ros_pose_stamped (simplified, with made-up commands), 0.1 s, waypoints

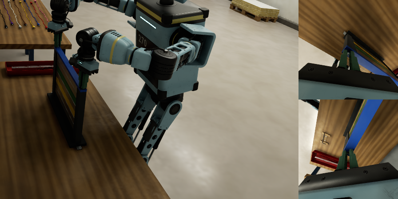R 500 -214 321, 0 0 -100, 79 62 -1, 9. L 498 221 321, 0 -1 -100, 41 -91 1, 9. Base. Camera 889 1298 946, -49 -72 -49, -87 46 20
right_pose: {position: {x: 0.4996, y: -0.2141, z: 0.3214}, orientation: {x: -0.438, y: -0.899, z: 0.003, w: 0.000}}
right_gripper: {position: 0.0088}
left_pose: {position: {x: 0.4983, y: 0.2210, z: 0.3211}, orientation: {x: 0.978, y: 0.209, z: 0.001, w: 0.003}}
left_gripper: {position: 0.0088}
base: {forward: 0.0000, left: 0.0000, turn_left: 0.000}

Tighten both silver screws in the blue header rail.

right_pose: {position: {x: 0.4995, y: -0.2117, z: 0.3223}, orientation: {x: -0.639, y: -0.769, z: 0.003, w: 0.001}}
right_gripper: {position: 0.0069}
left_pose: {position: {x: 0.4986, y: 0.2208, z: 0.3212}, orientation: {x: 0.999, y: -0.034, z: 0.000, w: 0.003}}
left_gripper: {position: 0.0066}
base: {forward: 0.0000, left: 0.0001, turn_left: 0.000}
